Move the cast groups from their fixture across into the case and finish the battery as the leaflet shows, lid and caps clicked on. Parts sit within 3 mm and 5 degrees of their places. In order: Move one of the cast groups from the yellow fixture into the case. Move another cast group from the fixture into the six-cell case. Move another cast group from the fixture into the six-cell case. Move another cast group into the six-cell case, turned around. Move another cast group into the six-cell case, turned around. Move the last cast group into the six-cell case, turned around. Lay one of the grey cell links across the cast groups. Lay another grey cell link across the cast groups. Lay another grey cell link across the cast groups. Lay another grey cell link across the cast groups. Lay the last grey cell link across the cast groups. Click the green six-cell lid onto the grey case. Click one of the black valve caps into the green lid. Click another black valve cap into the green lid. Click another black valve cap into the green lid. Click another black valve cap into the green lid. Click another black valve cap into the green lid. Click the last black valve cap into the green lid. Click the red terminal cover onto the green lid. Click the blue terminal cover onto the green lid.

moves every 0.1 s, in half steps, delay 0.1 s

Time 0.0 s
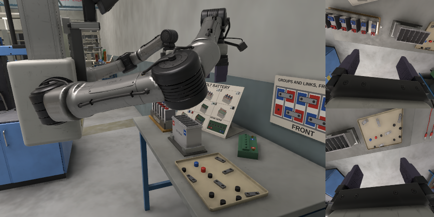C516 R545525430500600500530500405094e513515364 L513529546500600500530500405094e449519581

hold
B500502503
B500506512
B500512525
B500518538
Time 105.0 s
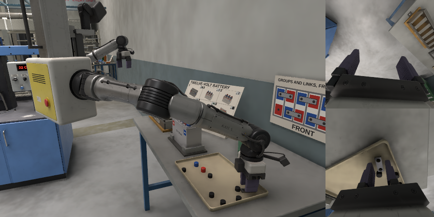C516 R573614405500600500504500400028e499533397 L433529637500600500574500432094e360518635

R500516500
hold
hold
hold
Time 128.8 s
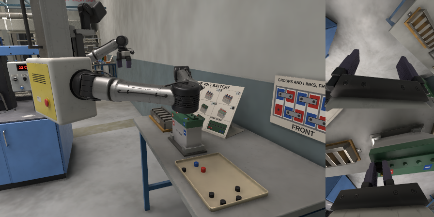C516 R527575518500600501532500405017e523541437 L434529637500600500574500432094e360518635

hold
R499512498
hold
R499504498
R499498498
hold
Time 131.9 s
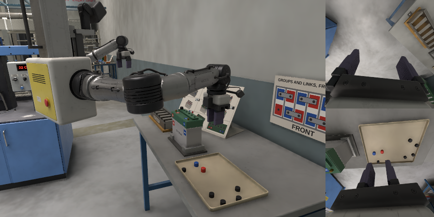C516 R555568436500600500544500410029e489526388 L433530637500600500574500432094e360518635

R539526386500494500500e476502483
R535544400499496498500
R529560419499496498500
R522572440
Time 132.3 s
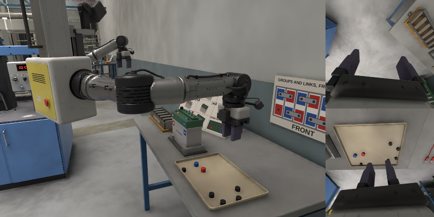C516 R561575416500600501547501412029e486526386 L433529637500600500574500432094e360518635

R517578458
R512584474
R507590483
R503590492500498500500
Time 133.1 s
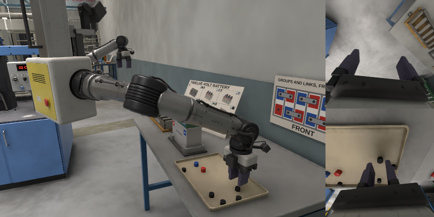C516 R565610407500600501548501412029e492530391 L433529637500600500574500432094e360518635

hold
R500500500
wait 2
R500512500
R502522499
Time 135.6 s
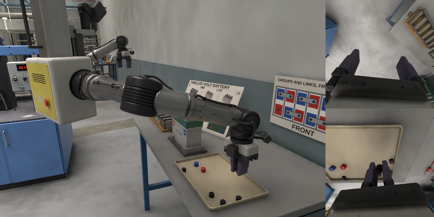C516 R565596407500600500548500412016e489528388 L434529637500600500574500432094e360518635

R482392549500480500500
R474410573501472502500
R467432595501464502500e504504503
R462460608501458502500e516512510
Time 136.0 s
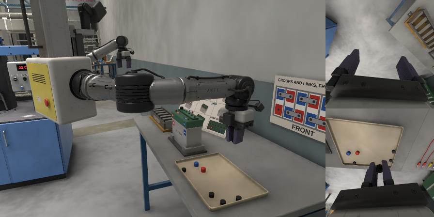C516 R561571420500600500562500422016e486526387 L434530637500600500574500432094e360518635

R460480616500456500500
R460494621501454502500
R458500622501452502500
R458502622501454502500
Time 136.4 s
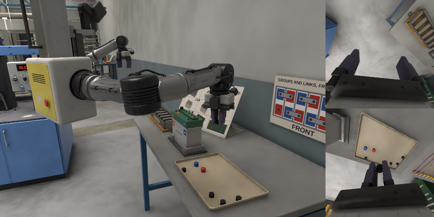C516 R552567444500600499584500446016e492528391 L433529637500600500574500432094e360518635

R457500620501454502500
R457500620501454502500
R459500619502454499500
R459502619500454500500
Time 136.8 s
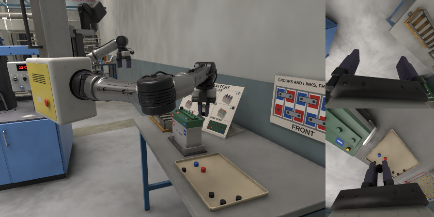C516 R544567467500600500597500474016e501530398 L433529637500600500574500432094e360518635

R459502619501454502500
R459500619501454502500
R459500614500456500500e555516589
R465502600500462500500
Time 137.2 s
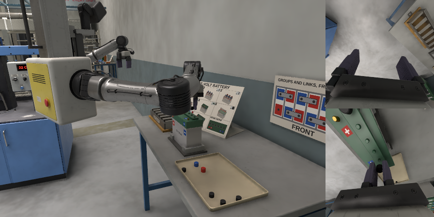C516 R535567492500600500600500508016e514535415 L434529637500600500574500432094e360518635

R472504579502470499500
R483516546502480499500
R491524522500490500500
R496518506
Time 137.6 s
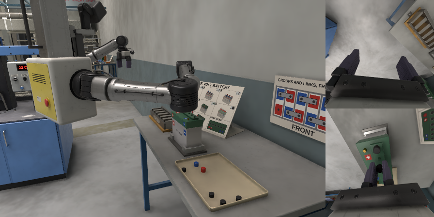C516 R529569510501600500595500531016e521537430 L434529637500600500574500432094e360518635

hold
hold
hold
hold
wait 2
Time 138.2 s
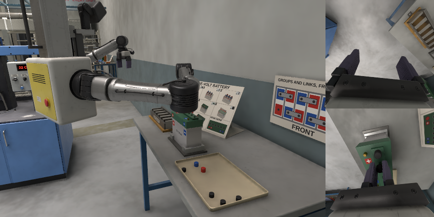C516 R529571511500600500595500532016e521538430 L433529637500600500574500432094e360518635

R502508499
R502514499
R502518499
R500518500
R500518500
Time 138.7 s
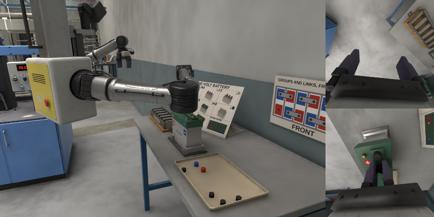C516 R529574510500600500595500532016e521539430 L433529637500600500574500432094e360518635

R500518500
hold
hold
R499514498
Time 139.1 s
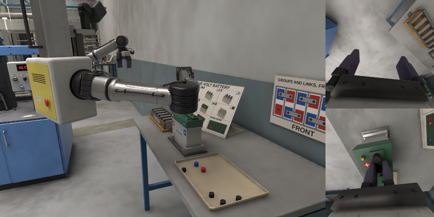C516 R529575511500600500595500532016e521539430 L434529637500600500574500432094e360518635

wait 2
R499506498
R499500498
R500498500
hold
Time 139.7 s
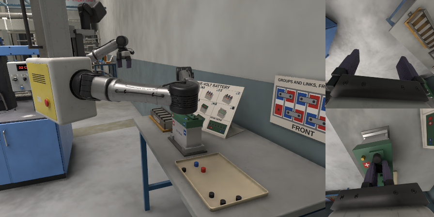C516 R529575511500600500595500532016e521539430 L433529637500600500574500432094e360518635

hold
hold
R499498498500500500514
R499500498
R500500500500500500509
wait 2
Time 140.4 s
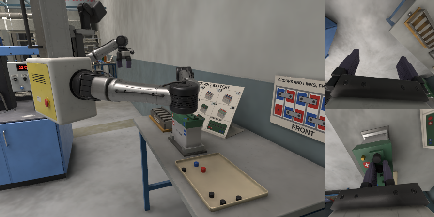C516 R529575511500600500595500532023e521539430 L434529637500600500574500432094e360518635

hold
R500492500
R501476497
R503468487500500500504
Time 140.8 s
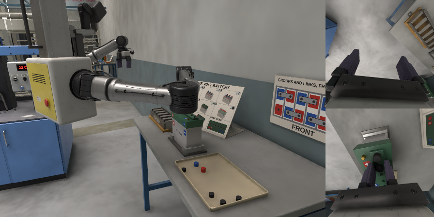C516 R529574511500600500595500532025e521539430 L433529637500600500574500432094e360518635

R505468469
R505478439
R509490406
R512498385
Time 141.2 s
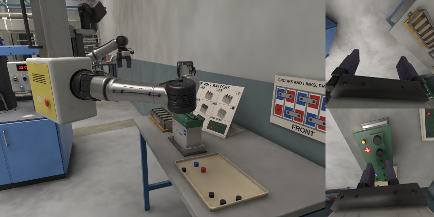C516 R530568498500600500595500532029e516536419 L434529637500600500574500432094e360518635

R514500379
R514500377
R514502379
R514502379e418476420
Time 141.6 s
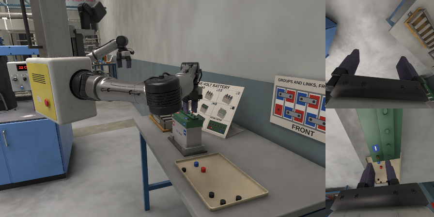C516 R533568475500600500595500532029e504531402 L434529637500600500574500432094e360518635

R513500377e420484433
R513500377
R514500379
R515500378
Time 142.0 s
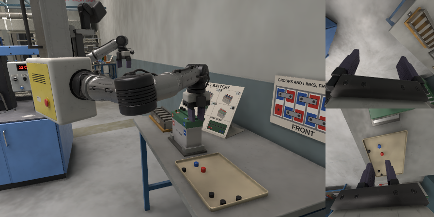C516 R536568445500600500595500532029e482525384 L433529637500600500574500432094e360518635

R514500377
R514510379e442492473
R513524382e452500479
R512540394e461502484
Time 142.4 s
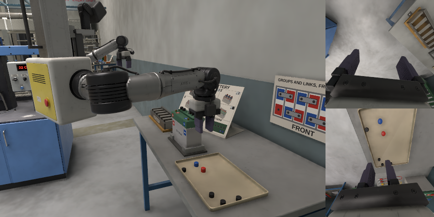C516 R539571419500600500595500532029e468523378 L433530637500600500574500432094e360518635

R509554411e475504490
R507566434e488510495
R507576452e496512497
R505580469500500500500e504514500
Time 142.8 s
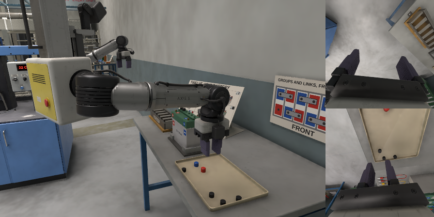C516 R541585403500600500595500532029e465525376 L433529637500600500574500432094e360518635

R503582479e510518502
R501584488
R501586497
R500574500
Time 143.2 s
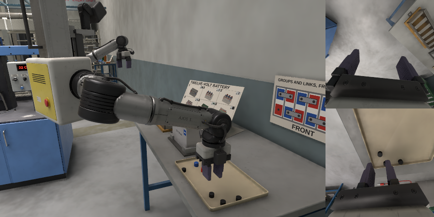C516 R541601400500600500595500532029e467528376 L433530637500600500574500432094e360518635

R500554500
R500532500
hold
R500502500
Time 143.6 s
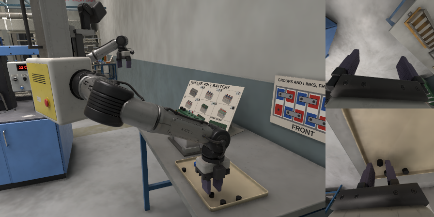C516 R541611400500600500595500532029e470530378 L433529637500600500574500432094e360518635

hold
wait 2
R500510500
R502522499
R502528499e508514503
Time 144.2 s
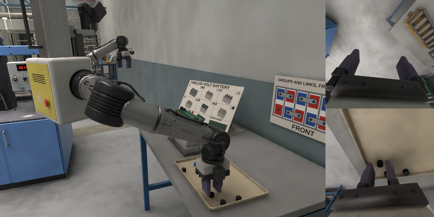C516 R541613400500600500595500532029e471530378 L433529637500600500574500432094e360518635

R500524500500500500480
R500514500
hold
hold
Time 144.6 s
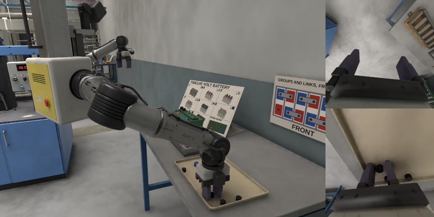C516 R541617400500600500595500532022e472532379 L433529637500600500574500432094e360518635

hold
hold
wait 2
R500498500
R500484500
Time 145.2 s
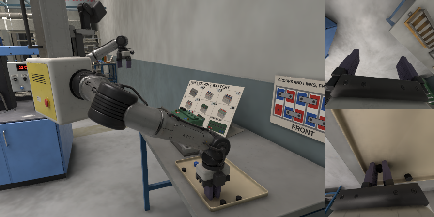C516 R541617400500600500595500532016e472532379 L433529637500600500574500432094e360518635

R500462500
R500428500
R500398500
R499380507e473476491
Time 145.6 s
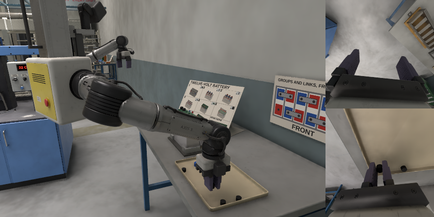C516 R541602400500600500595500532016e468528377 L433529637500600500574500432094e360518635

R498376519e479484493
R497382539
R495394563
R492416591
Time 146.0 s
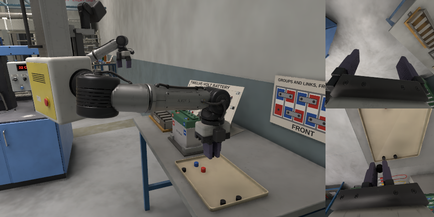C516 R541579406500600500595500532016e465525376 L433529637500600500574500432094e360518635

R490438610
R488464624e551504522
R488484629e564510530
R487494631e572516536
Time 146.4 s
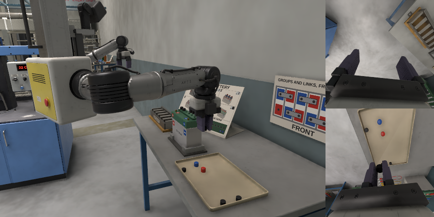C516 R538568429500600500595500532016e472523379 L433530637500600500574500432094e360518635

R486498630
R486500630
R488502629
R486500630
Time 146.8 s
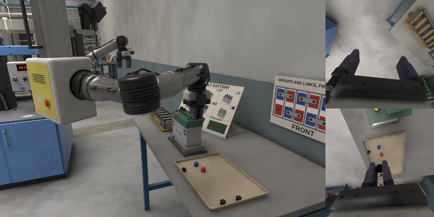C516 R535568461500600500595500532016e493527392 L433529637500600500574500432094e360518635

R486500630
R488500629500500500500
R489502626
R488502615
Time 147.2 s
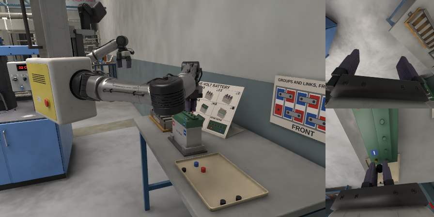C516 R533568485500600500595500532016e507532406 L433529637500600500574500432094e360518635

R488504597e550516582
R493514562
R496524529
R499520507
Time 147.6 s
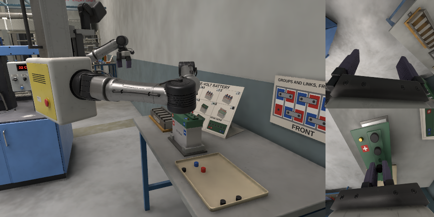C516 R531570503500600500595500532016e518537424 L434529637500600500574500432094e360518635

hold
hold
hold
hold
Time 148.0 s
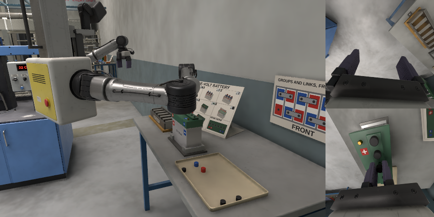C516 R531571504500600500595500532016e519537424 L433529637500600500574500432094e360518635

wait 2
R502506499
R502514499
R500518500
R500518500
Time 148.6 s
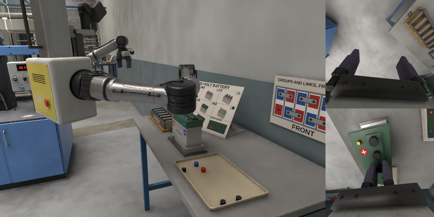C516 R532573503500600500595500532016e518538424 L433529637500600500574500432094e360518635

R500518500
R499518498
R499516498
hold
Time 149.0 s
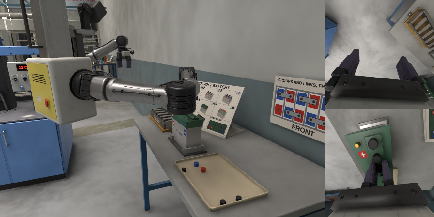C516 R531575504500600500595500532016e518538423 L434529637500600500574500432094e360518635

hold
R499506498
R499500498
hold
R499498498
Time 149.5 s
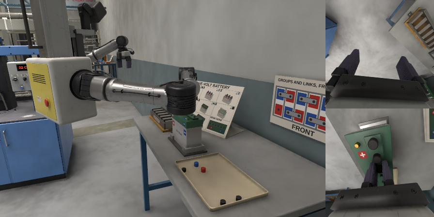C516 R531575504500600500595500532016e518538423 L433530637500600500574500433094e360518635

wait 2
R499498498500500500514
R500500500
R500500500500500500509
hold
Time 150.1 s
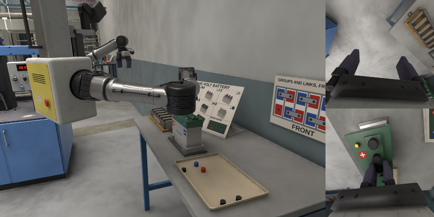C516 R531575504500600500595500532024e518538423 L434529637500600500574500432094e360518635

hold
hold
hold
hold
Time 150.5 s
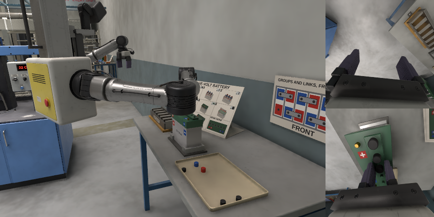C516 R531575504500600500595500532025e518538423 L433529637500600500574500432094e360518635

R500492500
R500476500
R500468491500494500504
R499470476500484500500
R496478451498468501500
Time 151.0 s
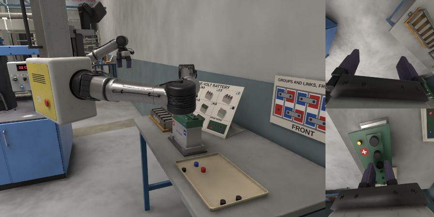C516 R531570502500600500594500535025e517537422 L434529637500600500574500432094e360518635

R492488426498450501500
R490498404500434500500
R488502387500422500500
R487502379500416500500
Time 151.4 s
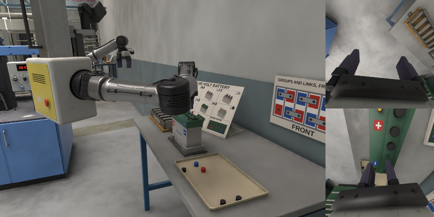C516 R530568485500600500572500570029e506532404 L434529637500600500574500432094e360518635

R487500379500414500500e406472406
R487506379498414501500
R488518381500416500500
R489536394500424500500
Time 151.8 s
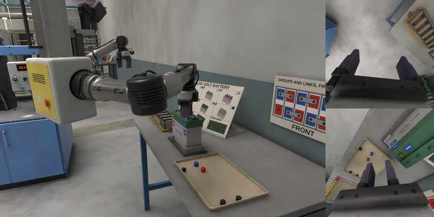C516 R527569462500600500524500597029e490527389 L433529637500600500574500432094e360518635

R491554415500440500500
R495570440498456501500
R496578460498470501500e479502490
R496582475500480500500e494506496
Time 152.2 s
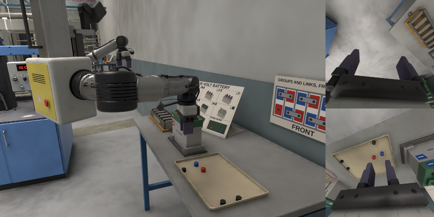C516 R525582442500600500476500597029e474523380 L433529637500600500574500432094e360518635

R498584483500488500500e505506502
R500586491500494500500e517506507
R501586497e522510509
R500574500
